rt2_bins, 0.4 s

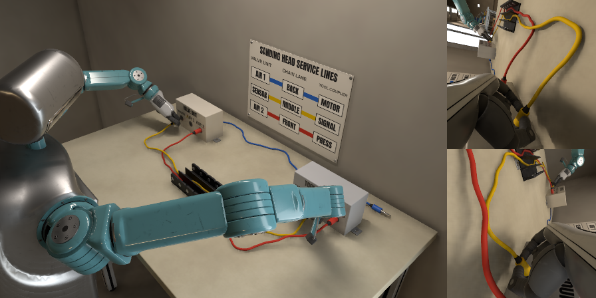R 684 -332 23, 53 -2 -85, 3 100 0, 4, tips 17 33 107, 18 58 108, 6 45 63. L 684 326 28, 53 -1 -85, 1 100 0, 4, tips 18 -33 107, 18 -59 108, 6 -45 63. Base. Camera -2 -779 774, 53 64 -56, 77 -64 0

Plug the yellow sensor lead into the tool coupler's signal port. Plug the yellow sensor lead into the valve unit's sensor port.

0 130 128 128 128 128 128 255 128 128 128 128 128 128 128 128 128 131 128 127 128 128 128 255 128 128 128 128 128 128 128 128 128 128 128 128
